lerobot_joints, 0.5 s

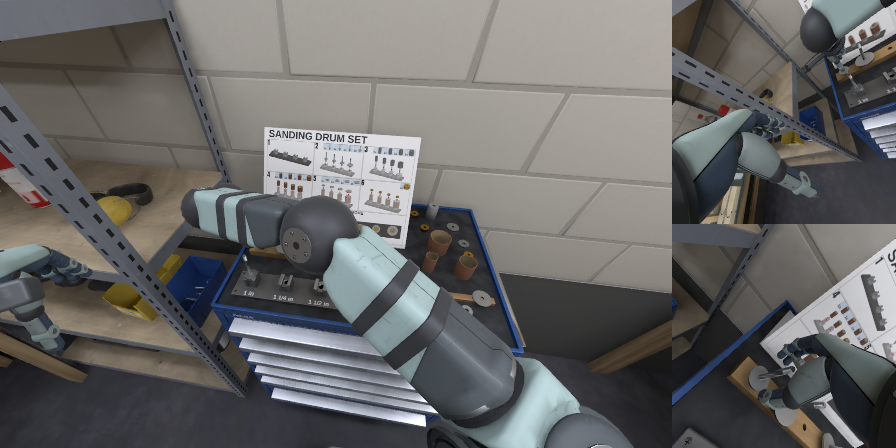R joints 115 -20 34 47 63 -24 10, 644 -35 74, -2 0 -100, 84 -54 -1, 48, tips 13 9 105, 20 70 106, 6 70 106, -8 34 56. L joints 169 45 60 126 73 -23 -12, 399 200 272, 1 -1 -100, -100 0 -1, 81, tips 13 10 103, 18 -89 104, 3 -89 105, -11 -90 102. Torso joints 770. Base. Camera 131 -30 548, 67 -29 -68, -39 -92 0
{"right_j1.pos": 115.3, "right_j2.pos": -19.7, "right_j3.pos": 34.3, "right_j4.pos": 46.6, "right_j5.pos": 62.9, "right_j6.pos": -24.2, "right_j7.pos": 9.9, "right_grip.pos": 60, "right_thumb_x.pos": 12.6, "right_thumb_y.pos": 8.8, "right_thumb_z.pos": 104.7, "right_index_x.pos": 20.0, "right_index_y.pos": 69.8, "right_index_z.pos": 105.8, "right_middle_x.pos": 5.5, "right_middle_y.pos": 69.5, "right_middle_z.pos": 105.7, "right_ring_x.pos": -8.3, "right_ring_y.pos": 33.9, "right_ring_z.pos": 55.5, "left_j1.pos": 168.8, "left_j2.pos": 44.7, "left_j3.pos": 59.9, "left_j4.pos": 126.3, "left_j5.pos": 73.2, "left_j6.pos": -23.0, "left_j7.pos": -12.4, "left_grip.pos": 100, "left_thumb_x.pos": 12.6, "left_thumb_y.pos": 10.3, "left_thumb_z.pos": 103.3, "left_index_x.pos": 17.7, "left_index_y.pos": -89.0, "left_index_z.pos": 104.3, "left_middle_x.pos": 3.4, "left_middle_y.pos": -89.5, "left_middle_z.pos": 105.3, "left_ring_x.pos": -10.6, "left_ring_y.pos": -90.1, "left_ring_z.pos": 102.1, "t1.pos": 769.5, "forward.pos": 0.0, "left.pos": 0.0, "turn_left.pos": 0.0}

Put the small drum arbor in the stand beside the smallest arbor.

{"right_j1.pos": 113.9, "right_j2.pos": -19.9, "right_j3.pos": 34.1, "right_j4.pos": 46.5, "right_j5.pos": 62.3, "right_j6.pos": -23.0, "right_j7.pos": 10.7, "right_grip.pos": 60, "right_thumb_x.pos": 12.8, "right_thumb_y.pos": 8.4, "right_thumb_z.pos": 104.6, "right_index_x.pos": 20.0, "right_index_y.pos": 70.0, "right_index_z.pos": 105.8, "right_middle_x.pos": 5.5, "right_middle_y.pos": 69.6, "right_middle_z.pos": 105.7, "right_ring_x.pos": -8.3, "right_ring_y.pos": 33.9, "right_ring_z.pos": 54.9, "left_j1.pos": 168.7, "left_j2.pos": 44.6, "left_j3.pos": 59.9, "left_j4.pos": 126.2, "left_j5.pos": 73.2, "left_j6.pos": -23.0, "left_j7.pos": -12.4, "left_grip.pos": 100, "left_thumb_x.pos": 12.6, "left_thumb_y.pos": 10.3, "left_thumb_z.pos": 103.3, "left_index_x.pos": 17.8, "left_index_y.pos": -89.0, "left_index_z.pos": 104.3, "left_middle_x.pos": 3.4, "left_middle_y.pos": -89.5, "left_middle_z.pos": 105.3, "left_ring_x.pos": -10.6, "left_ring_y.pos": -90.1, "left_ring_z.pos": 102.1, "t1.pos": 769.5, "forward.pos": 0.0, "left.pos": 0.3, "turn_left.pos": 0.0}
